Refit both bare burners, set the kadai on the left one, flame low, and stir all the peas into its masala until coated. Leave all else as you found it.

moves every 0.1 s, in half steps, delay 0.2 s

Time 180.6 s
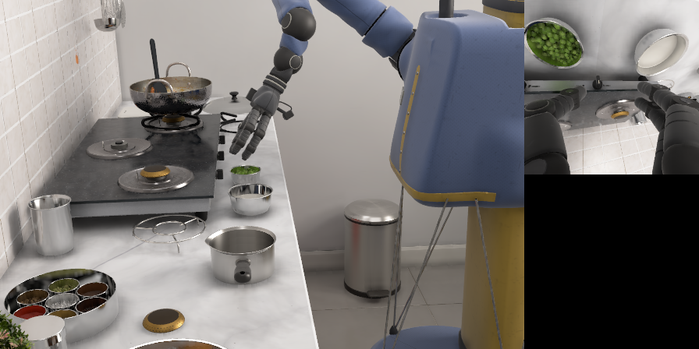C519 R480626696448580470521478405085t500445677i515553678m485553678e507499810

hold
hold
R502498495
hold
hold
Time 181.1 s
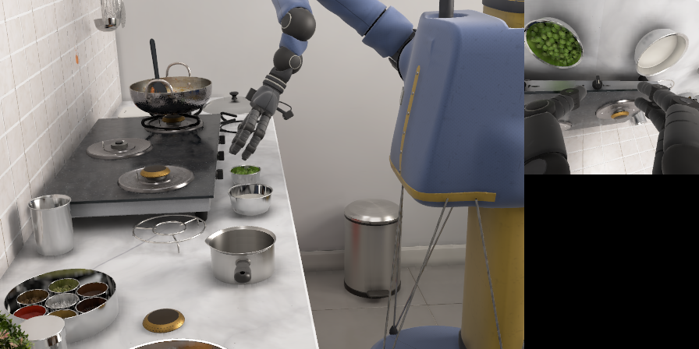C519 R480626696448580470521478405085t500445677i515553678m485553678e507499810

hold
R492512488514500502500
R482526476528500502500
R476536467529500501500
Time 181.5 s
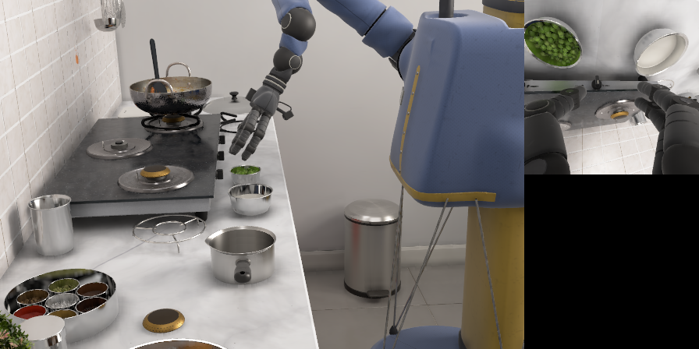C519 R479626695448580471521479404085t500445677i515553678m485553678e507499810

R476534474525500501500e492504409
R481532487516500501500e491510440
R486526493503500501500e485520483
R492516493478500500500e471540556
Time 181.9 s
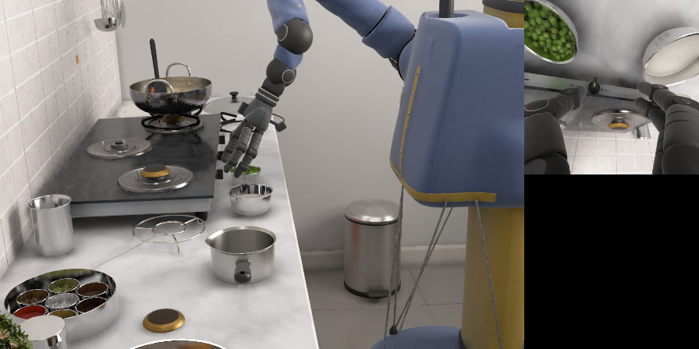C519 R474634690447584487522499402085t500445677i515553678m485553678e505499789

R498504486458500500500e462556607
R500492482467500500500e474542579
R504486476485500501500e490516525
R505486464t500504500e497502493
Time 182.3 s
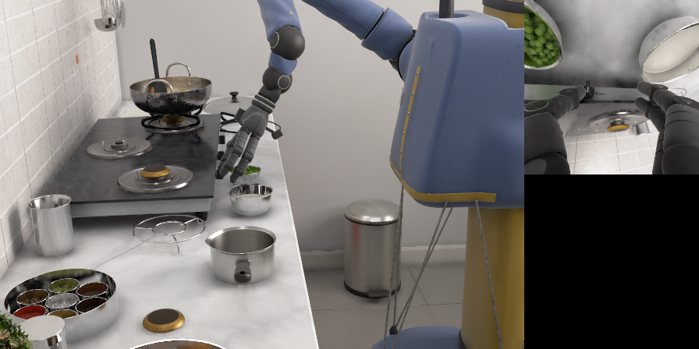C519 R472637688447581473521482404087t500443677i515553678m485553678e500505796

R505486464e498500486
R503492470t500508500e495504489
R502500477t500509500e492510493
R502510486497498499500t500509501e490514498
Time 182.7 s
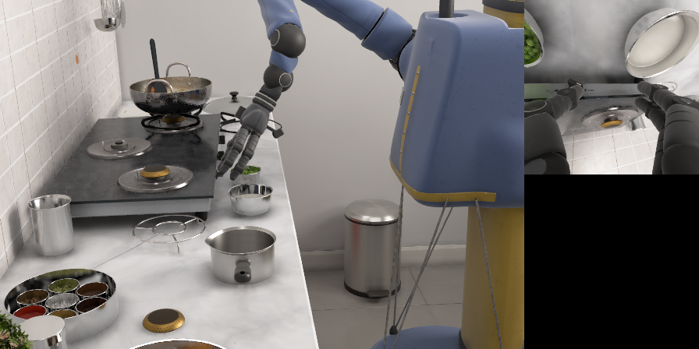C519 R472634682447580471521479404090t500440676i515553678m485553678e500506796

R503514492t500506501e488518503
R503508496t500499500
Rt500497500
hold
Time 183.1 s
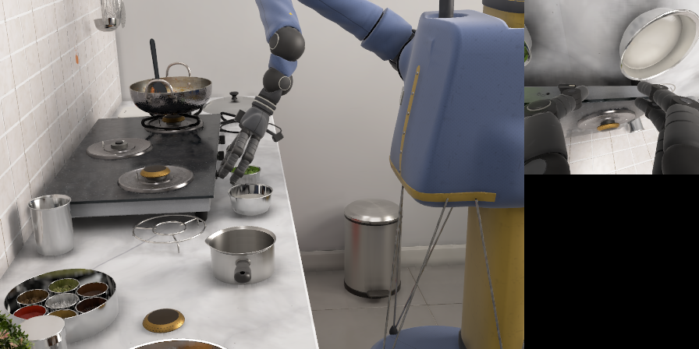C519 R472637680448580470521479405081t500449677i515553678m485553678e499507793

Rt500497500
Rt500496500
hold
R502498499
R502490504t500496500
R502480508t500495500
R501482520
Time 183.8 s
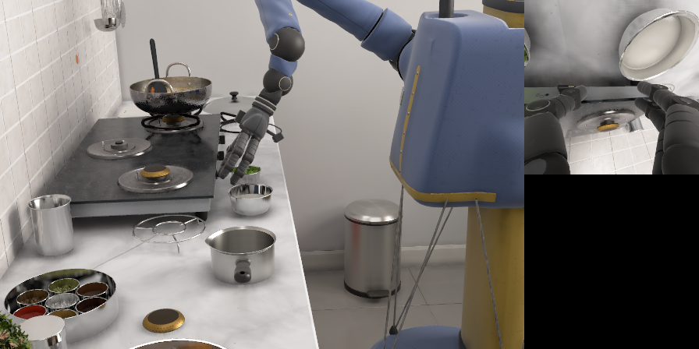C519 R472637680448580470522478405083t500448677i515553678m485553678e498508794

R501492526t500495499
R501504521t500499500
R502512513t500502500
R503514510t500503500e495508507
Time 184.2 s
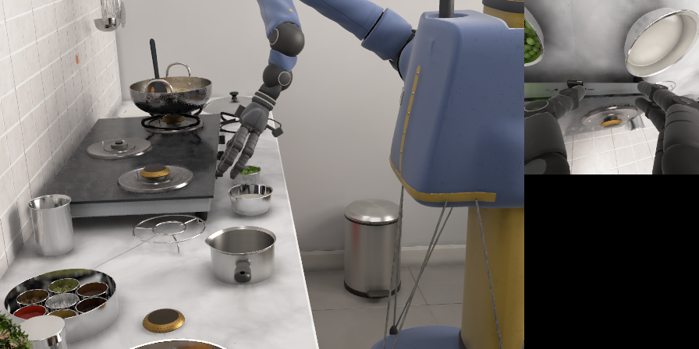C519 R472634684448580470522478405088t500443677i515553678m485553678e500507799

R501516511497500499500t500502500
R501512511488500499500
R502512513482500500500
R503514510478500500500t500501501
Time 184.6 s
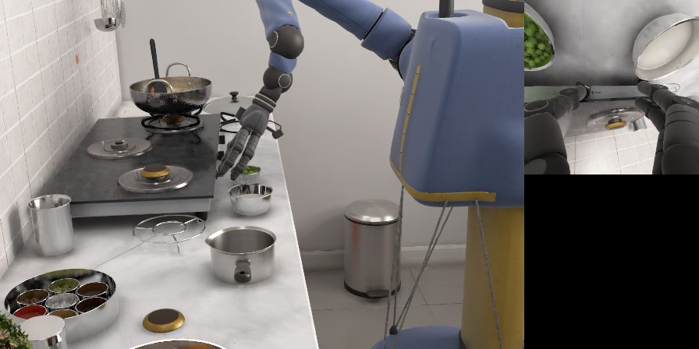C519 R472637687447580470522478405086t500445676i515553678m485553678e499508801

R502514504475500499500
R503512496477500498500t500501501
R503510492481498498500e487550555
R503506488488498499500e491532531
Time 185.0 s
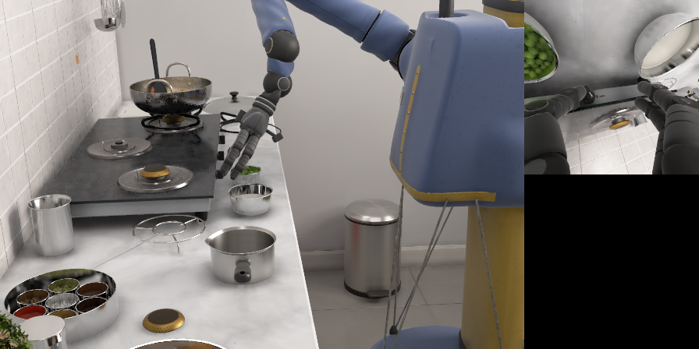C519 R472639690447575459521465409086t500444677i515553678m485553678e496516814

R502502486t500504500e493522512
Rt500506500e494516510
R503500492t500508500
R502500504t500509500
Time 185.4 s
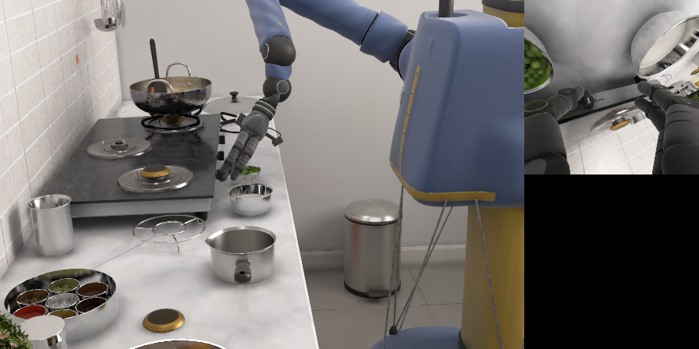C519 R472640689448572454521458412090t500441677i515553678m485553678e494521819

R503498516t500510500
R509488520t500509500
R518476518
R521470516t500498500
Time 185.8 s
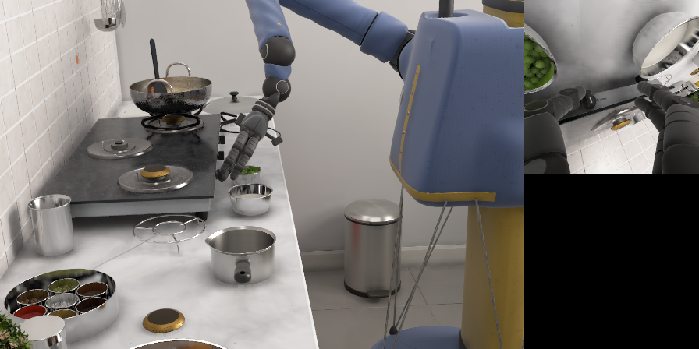C519 R472640691448572453521458412085t500446677i515553678m485553678e494522822

R524470517t500496500
R518476514t500495500
R510484506
hold
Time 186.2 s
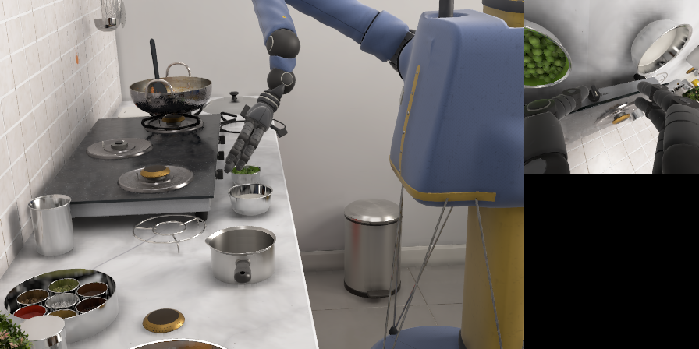C519 R476635695448571452522457412082t500448676i515553678m485553678e498519828

R504498498
hold
hold
R501468497e519478507
R497436495504500498500
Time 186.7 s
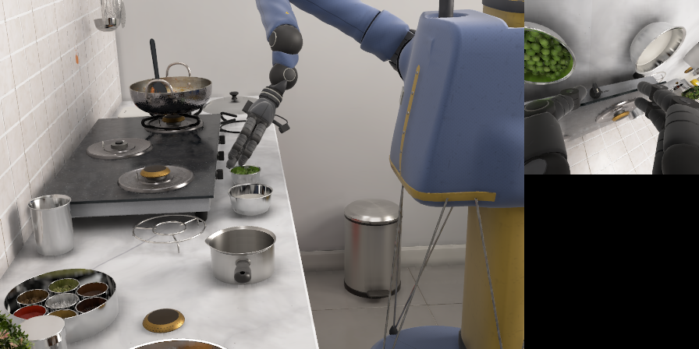C519 R477633696448571452521457412085t500446676i515553678m485553678e499517829

R488406484511500490500
R471396472520498482500
R440412458531496472500e514458451
R412440447535494468500e492474409
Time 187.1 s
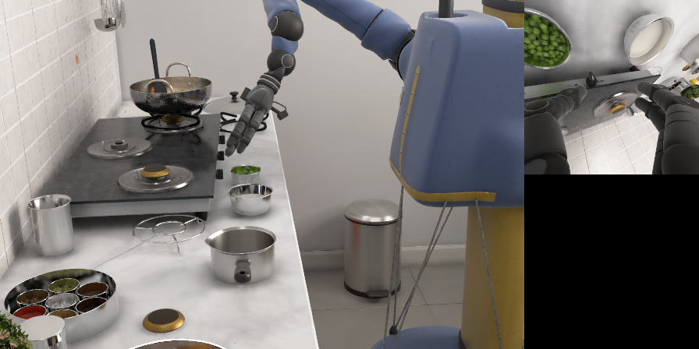C519 R476622695450574455520459411085t500446676i515553678m485553678e505508829

R403468446535496466500e481484381
R410482452532496469500e480492370
R415490456530496470500e481500358
R421494460525496474500e486506354
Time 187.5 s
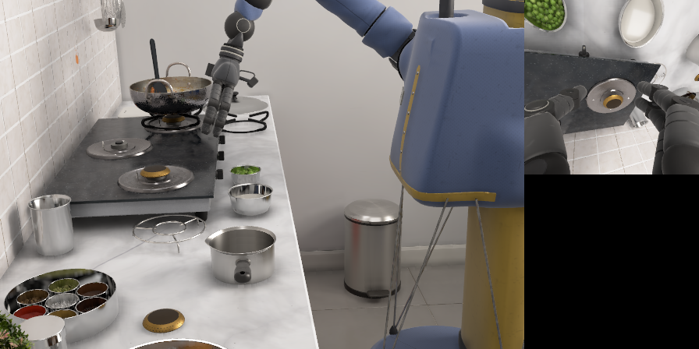C519 R460608686471592473517477404085t500446676i515553678m485553678e506500812

R425500463523498478500
R425506465522498481500
R427524464516498488500e484548364
R432546464510498493500
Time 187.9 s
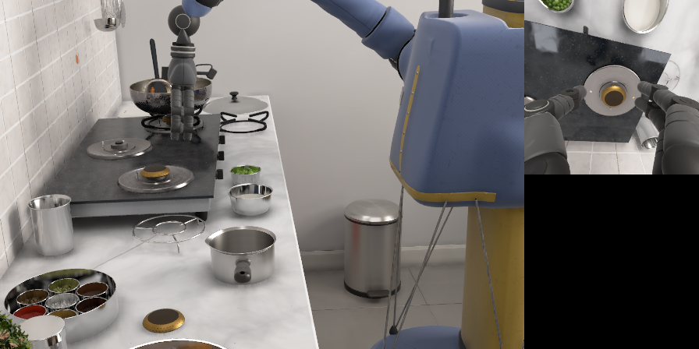C519 R442607678492599491517492402085t500446676i515553678m485553678e503501781

R454556478507500497500
R480550492
R497530499
hold
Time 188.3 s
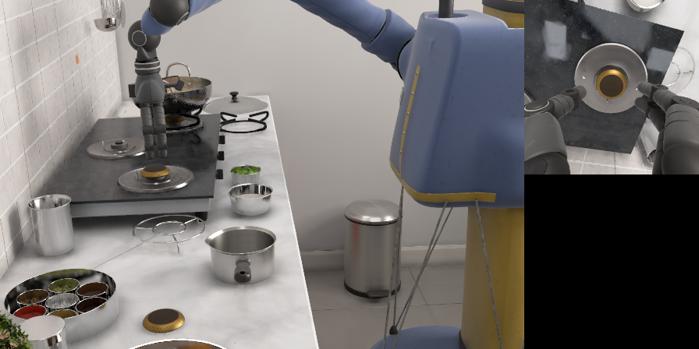C519 R429616672501600500518499402085t500446676i515553678m485553678e500512757

hold
hold
hold
hold
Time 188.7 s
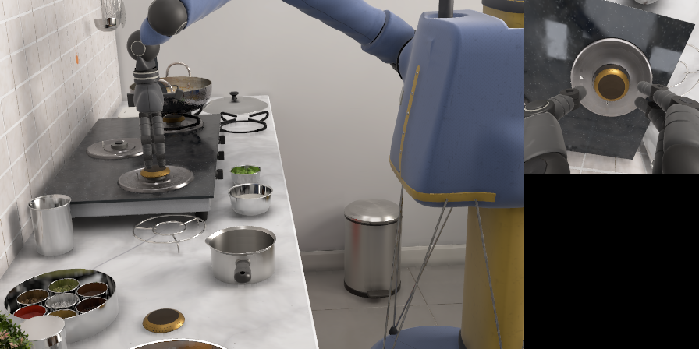C519 R428620671500600500517500402085t500446676i515553678m485553678e499514757

hold
R503498501
hold
hold
R502498499
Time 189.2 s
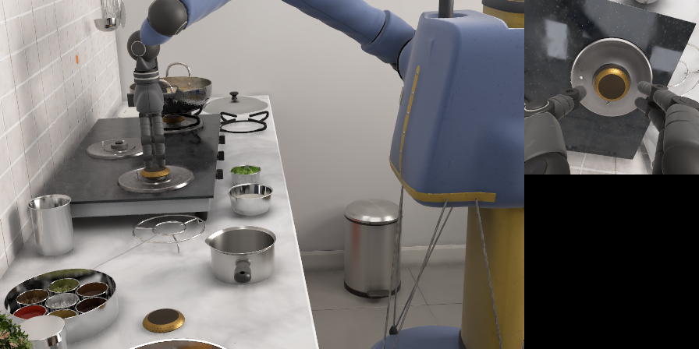C519 R428620672500600500517500402085t500446676i515553678m485553678e498514757

hold
R502500499
R502514499
R501532497
R501538497
R501534497
R502526499
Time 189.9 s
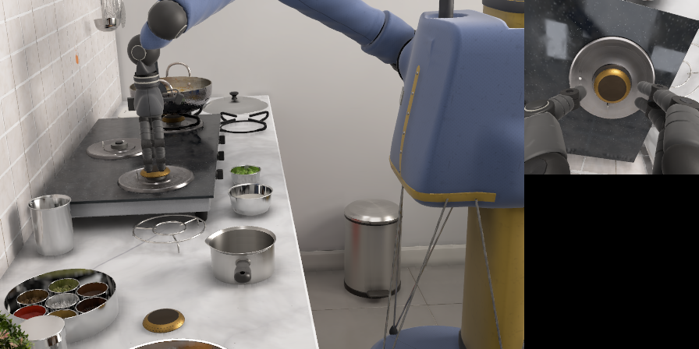C519 R428624672500600500517500402085t500446676i515553678m485553678e497516757

R504518498
R504512498
R502512499
R502512499
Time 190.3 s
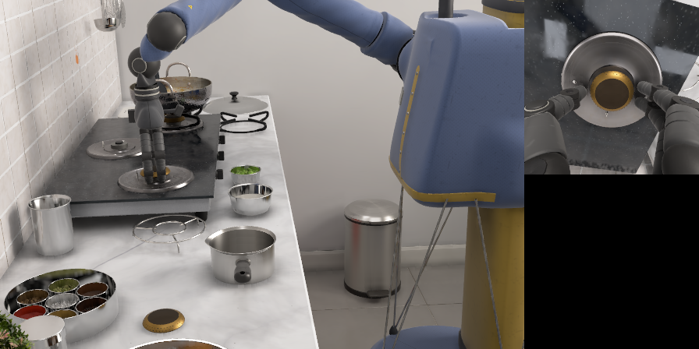C519 R427630671500600500517500401085t500446676i515553678m485553678e495519758

hold
hold
hold
R502508499t500507499i500493499m500493499
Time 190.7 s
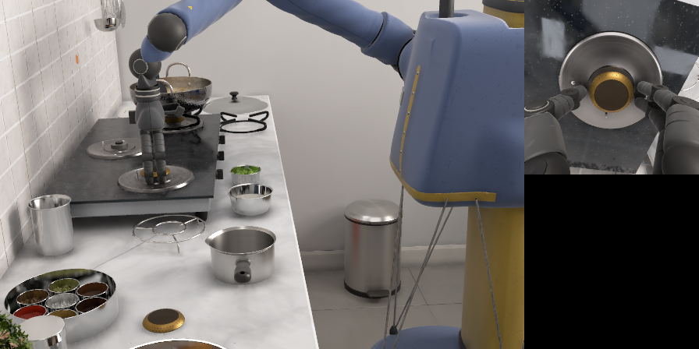C519 R428631671500600499517499402085t500446676i515553678m485553678e494520759

R502504499t500512491i500488491m500488491
Rt500505500i500496500m500496500
Rt500511498i500492499m500492499
Rt500513499i500491500m500491500
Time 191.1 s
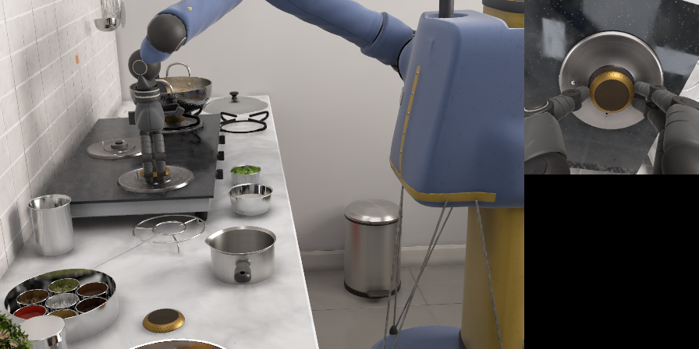C519 R427631671500600499517499402067t500454672i515544673m485544673e494520759

Ri500490497
Rt500511497
hold
hold
R502478499e509490491
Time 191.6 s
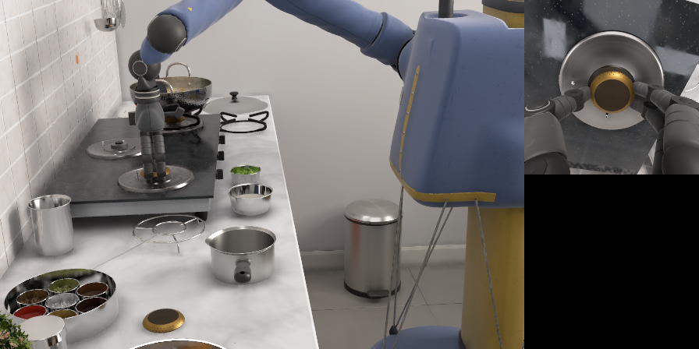C519 R427631671500600500517500401063t500456673i515542674m485541674e494520758

R501454502
R493430519
R481422540
R464436573
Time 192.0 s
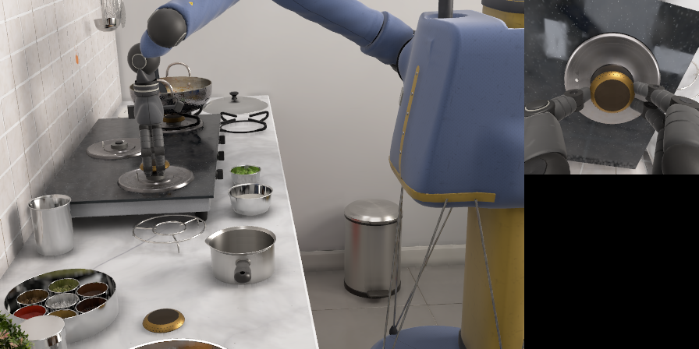C519 R427625672500600500517500402063t500457673i515542674m485542674e496517758

R451460601e502482550
R443480616e496490557
R444486615e494498556
R444490615e492504553
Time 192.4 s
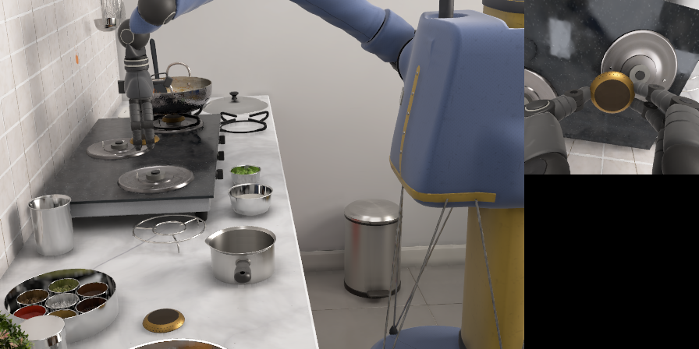C519 R418614690500600500517500402063t500457673i515542674m485542674e498511766

R444494615e491506546
R444500615e489512543
R445504613e487516537
R448510605e481530538
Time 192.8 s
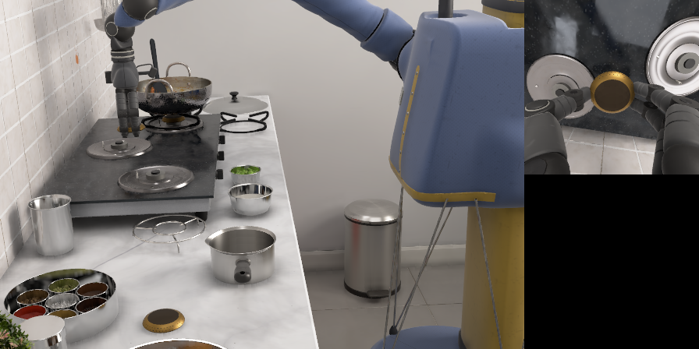C519 R406613715500600499517499402063t500457673i515542674m485542674e497509780

R455518592e475540536
R467532569
R479540543
R492542520
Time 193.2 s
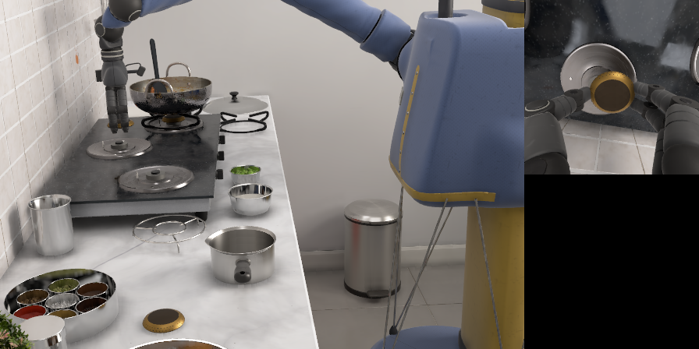C519 R395617737500600499517499402063t500457673i515542674m485542674e494514790

R499540507
R501522502
R503506501
hold
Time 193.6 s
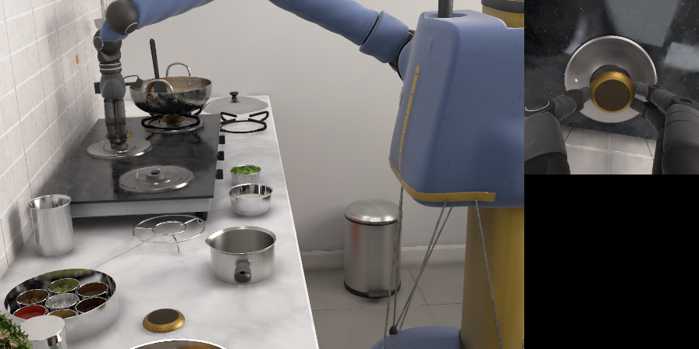C519 R392627742500600500517500402063t500457673i515542674m485542674e491520794

R504496498
hold
hold
hold
hold
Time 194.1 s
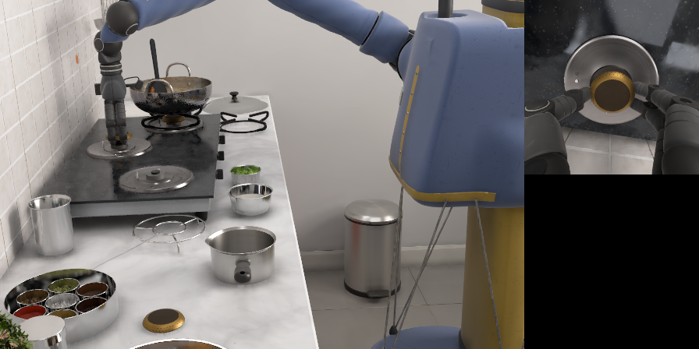C519 R392627742500600500517500402063t500457673i515542674m485542674e491520794

R503496496
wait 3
R502498499
R502502499
R500504500
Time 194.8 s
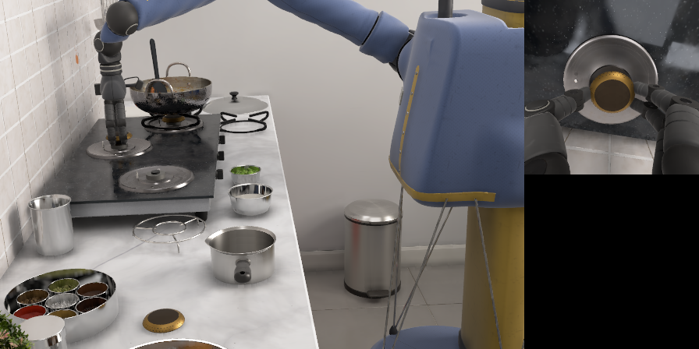C519 R392627742500600500517500402063t500457673i515542674m485542674e491520794

R500506500
R500506500
R502506499
R503504496
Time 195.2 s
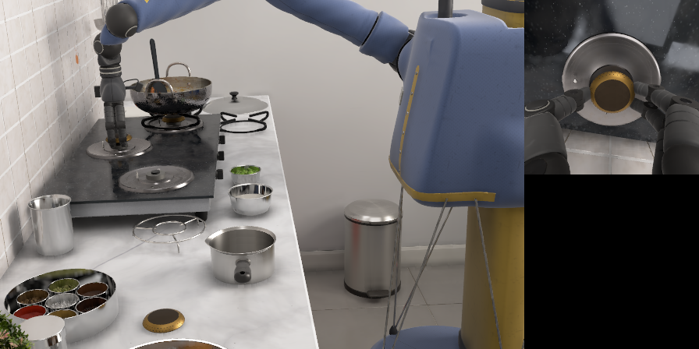C519 R392629742500600500517500402063t500457673i515542674m485542674e490521794

R503506496
R504506498e488524503
R504496498e495508494
hold
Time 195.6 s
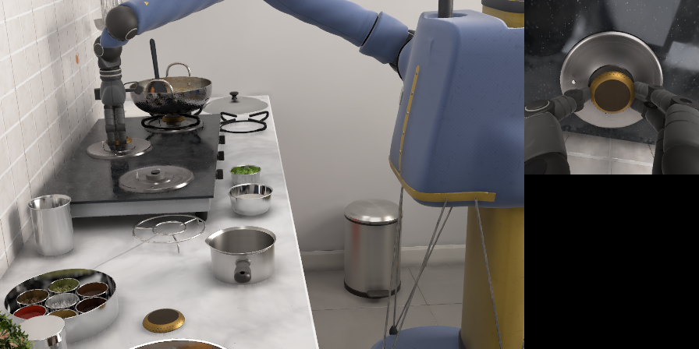C519 R392630742500600500517500401063t500457673i515543674m485542674e490522795

R503496496
hold
hold
hold
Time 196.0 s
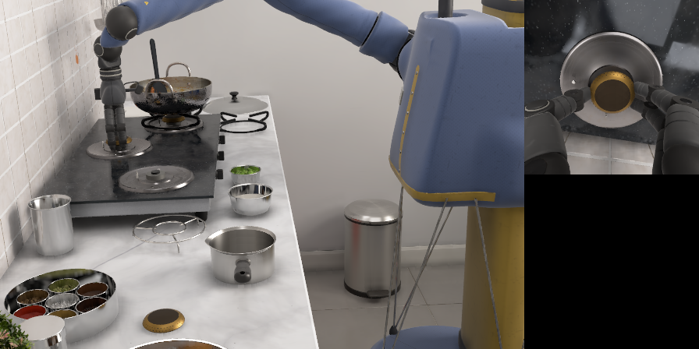C519 R392630742500600500517500402063t500457672i515543674m485542674e490522795

R502496499
R501496502
R501498502
R501500502
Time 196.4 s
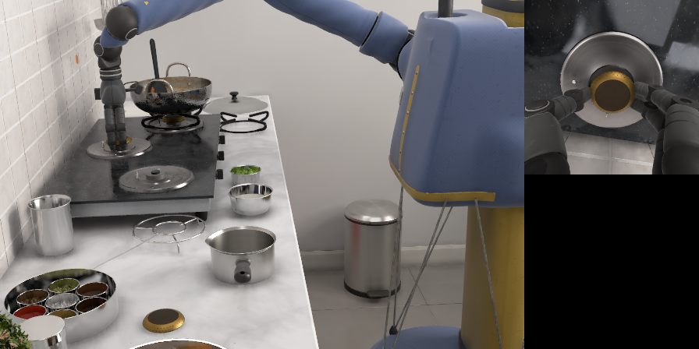C519 R391630742500600500517500402063t500457672i515543674m485542674e490522795

R502502499
R502504499
R502506499
R502496499
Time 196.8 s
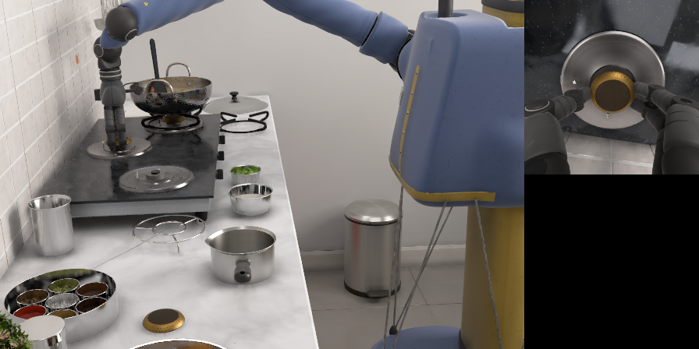C519 R391631743500600500517500402063t500457672i515543674m485542674e490523795

hold
hold
hold
hold
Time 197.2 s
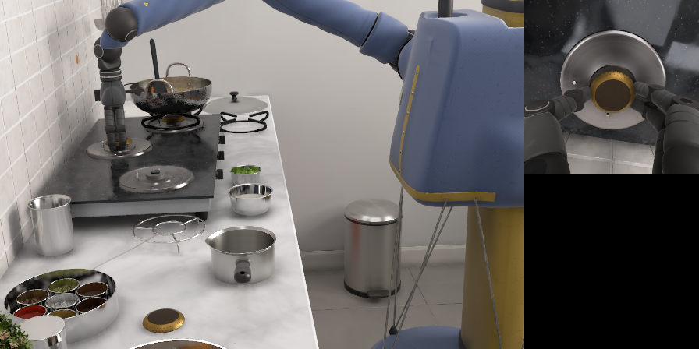C519 R391631743500600500517500402063t500457672i515543674m485542674e489523795

hold
Rt500509498i500492499
Rt500504500i500497500m500497500
Rt500500501i500500501m500500501
Rt500498503i500502503m500502503
R502498499t500497504i500503504m500503504
Rt500496503i500503503m500504503
Rt500495501i500505502m500506502
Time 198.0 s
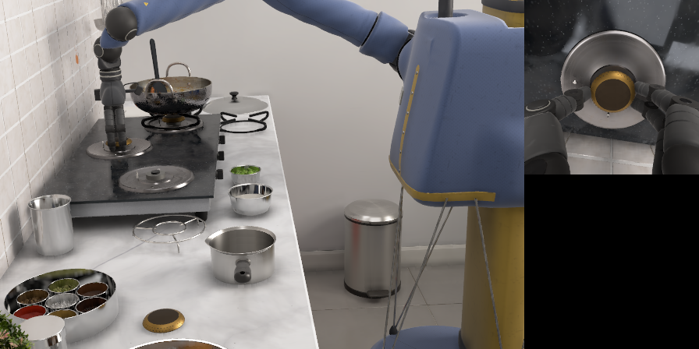C519 R391631743500600500517500401067t500455675i515545676m485544676e489523795

Rt500496500i500506501m500507501
Rt500497500i500506501m500508501
Rt500498500i500506501m500508501
hold
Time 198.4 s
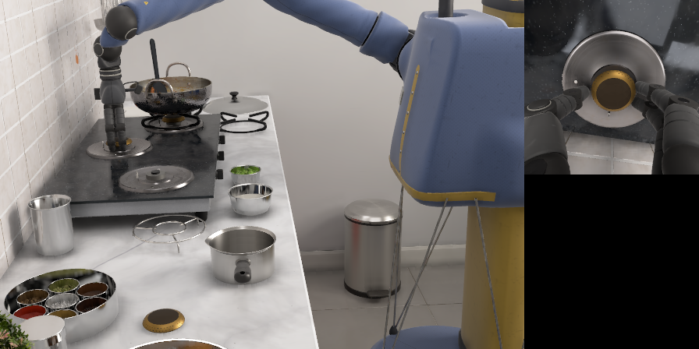C519 R391630743500600499517499401075t500450677i515548678m485547678e489523796

Rt500499500i500505500m500505500
Ri500504500m500504500
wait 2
R505488496i500502500m500502500
R505466496m500501500
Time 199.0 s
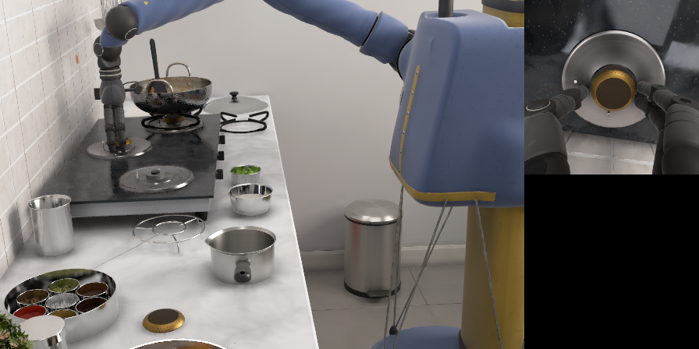C519 R391630743500600499517499401081t500449677i515552678m485553678e489523796

R506442495i500499500m500498500
R511428490i500497500m500497500
R533438467m500497500
R559458438
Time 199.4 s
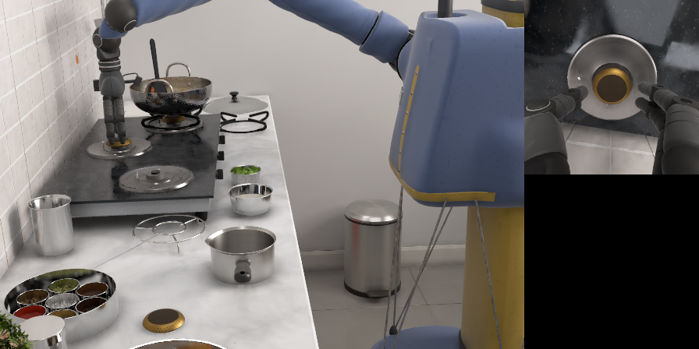C519 R392622742500600500517500402082t500449677i515553678m485553678e491520794

R576482422e514478491
R581496415e509484491
R584506411e502496490
R583510409e500500487
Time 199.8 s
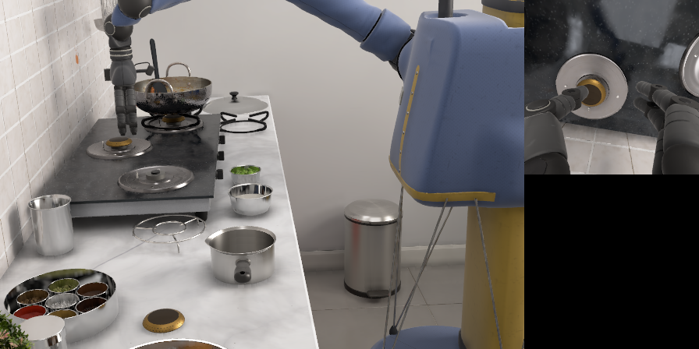C519 R404615729499600500517501402080t500448677i515551678m485551678e495512793

R586512410e499502483
R586512410e497504479
R586512410e494508474
R584512411e496508469
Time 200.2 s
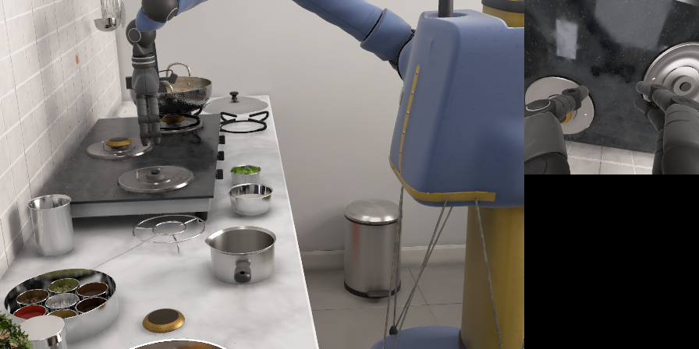C519 R422618710499600501517501401080t500448677i515551678m485551678e497510791

R577512416e495510467
R572512423e495510467
R557510439
R541506456
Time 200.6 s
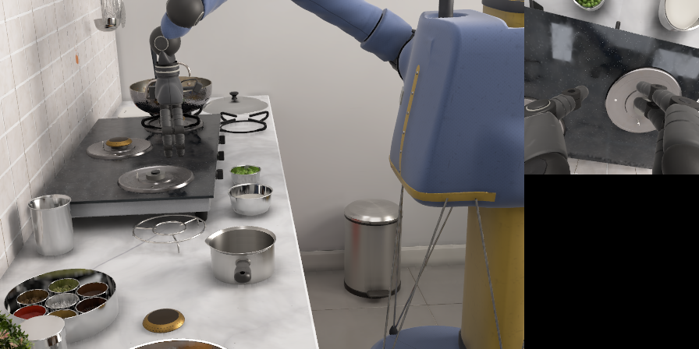C519 R439621692499600501517501401080t500448677i515551678m485551678e497510784

R524502475
hold
hold
hold
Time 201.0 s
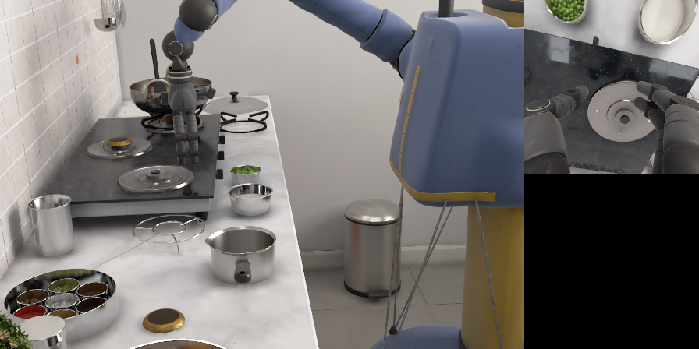C519 R447622684500600500517500401080t500448677i515551678m485551678e496511780

hold
B500501500
B500504499
B500511497
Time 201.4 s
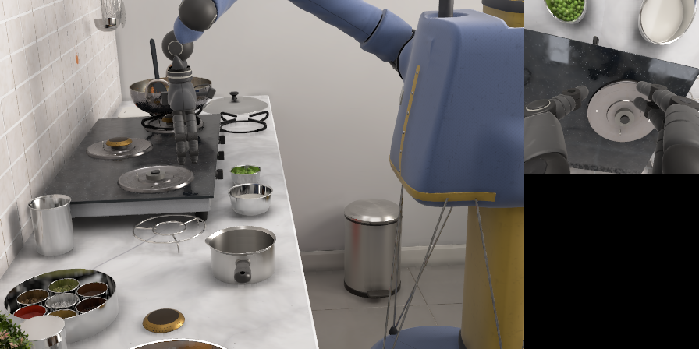C519 R446622684500600500517500402080t500448677i515551678m485551678e496511780

B500518496
B500525495
B500531493
B500538491
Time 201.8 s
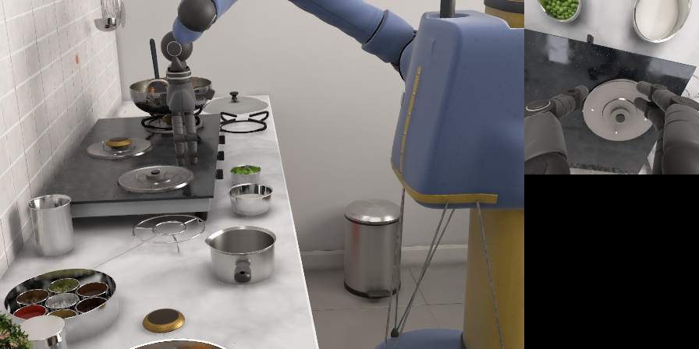C519 R446622680500600500516500401080t500448677i515551678m485551678e497511776

B500544490
B500549489
B500554488
B500559487
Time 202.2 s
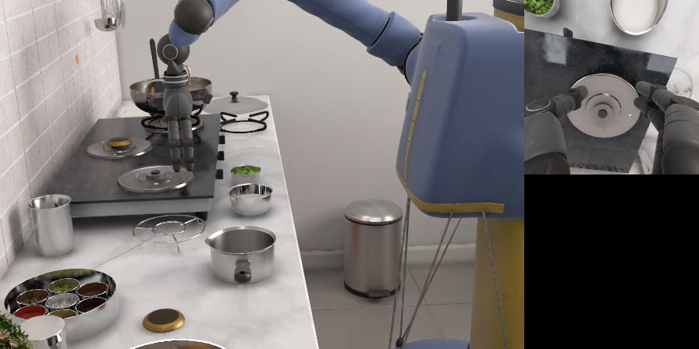C519 R445622668500600500514500401080t500448677i515551678m485551678e498511763

B500563487
B500566486
B500569485
B500570484
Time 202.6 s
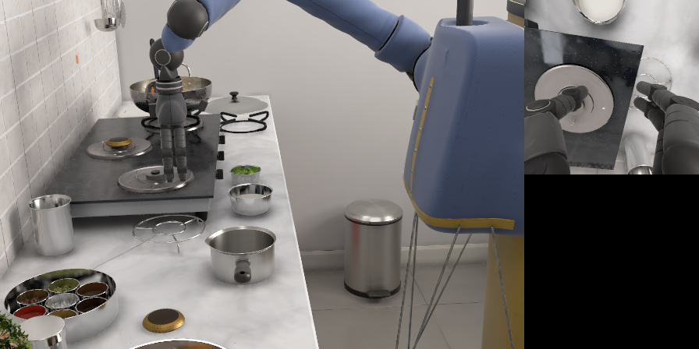C519 R443622649500600500510500400080t500448677i515551678m485551678e500511744

B500572484
B500574484
B500573484
B501572484
